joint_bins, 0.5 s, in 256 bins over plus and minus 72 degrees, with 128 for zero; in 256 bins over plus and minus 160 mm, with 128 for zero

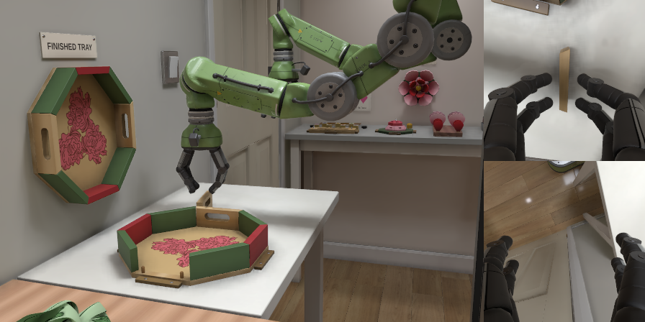R joints 4 -21 84 55 109 160 36, 474 -223 203, 0 0 -100, 34 94 0, 126, tips 18 -74 147, 18 74 147, -18 74 147, -18 -74 147. L joints -1 11 29 64 132 131 -36, 556 190 68, 0 0 -100, 98 19 0, 31, tips 18 23 147, 18 -24 146, -18 -23 146, -18 23 147. Torso joints 763. Base. Camera 77 1211 351, 34 -92 -20, -94 -35 -2

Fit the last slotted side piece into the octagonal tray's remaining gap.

128 128 128 128 128 128 128 255 128 128 128 128 128 128 128 128 128 128 128 128 128 131 119 126 137 114 137 32 128 121 128 128 133 129 128 134 128 128 120 128 128 128 128 128
